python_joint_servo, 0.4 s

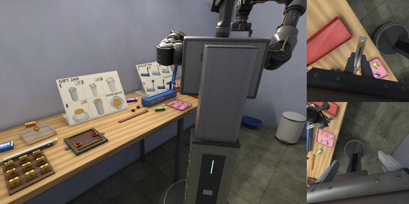R joints 143 26 -90 121 -84 53 -173, 353 -158 477, 0 0 -100, 0 -100 0, 110. L joints 100 1 -113 83 -68 13 87, 537 30 134, 0 0 -100, -100 -7 0, 17. Torso joints 775. Base. Camera -866 183 563, 91 14 -39, 16 -99 1
right.servo_j([2.499, 0.459, -1.579, 2.104, -1.461, 0.919, -3.016])
right.gripper.move(0.110)
left.servo_j([1.750, 0.011, -1.979, 1.455, -1.187, 0.223, 1.520])
left.gripper.move(0.017)
torso.move(0.775)
base.move(0.000, 0.000, 0.000)

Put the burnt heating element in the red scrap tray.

right.servo_j([2.499, 0.452, -1.579, 2.100, -1.461, 0.919, -3.014])
left.servo_j([1.751, 0.018, -1.978, 1.464, -1.187, 0.221, 1.519])
left.gripper.move(0.000)
base.move(0.000, 0.000, -0.134)
